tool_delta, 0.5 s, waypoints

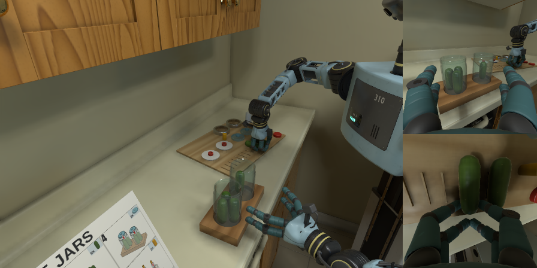R 263 588 991, 17 96 20, 64 -27 72, 23, tips 18 -20 131, 19 20 131, -19 6 127, -19 -6 127. L 169 485 509, -54 0 84, 84 0 54, 112, tips 19 66 131, 19 -66 131, -19 -66 131, -19 66 131. Base. Camera 622, -1 46 89, 100 3 0

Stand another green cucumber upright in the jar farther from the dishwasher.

R472426360513439513486t500510496i500484494m500496498r500504498 L500500500r500500500 B500500500
